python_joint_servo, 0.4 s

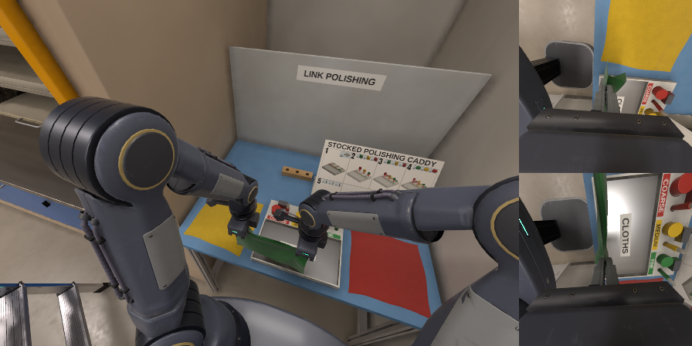R joints -34 35 2 117 -26 43 -33, 340 -12 171, 1 1 -100, 100 1 1, 3. L joints -45 24 -41 128 -8 36 104, 338 175 171, 0 0 -100, 100 1 0, 2. Torso joints 592. Base. Camera 48 26 786, 65 22 -73, 32 -95 0
right.servo_j([-0.599, 0.609, 0.035, 2.037, -0.448, 0.750, -0.582])
right.gripper.move(0.003)
left.servo_j([-0.794, 0.417, -0.712, 2.233, -0.142, 0.630, 1.817])
left.gripper.move(0.002)
torso.move(0.592)
base.move(0.000, 0.000, 0.000)

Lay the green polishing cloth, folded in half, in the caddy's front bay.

right.servo_j([-0.531, 0.499, -0.004, 2.218, -0.497, 0.662, -0.618])
right.gripper.move(0.000)
left.servo_j([-0.938, 0.490, -0.652, 2.287, -0.079, 0.570, 1.976])
left.gripper.move(0.000)
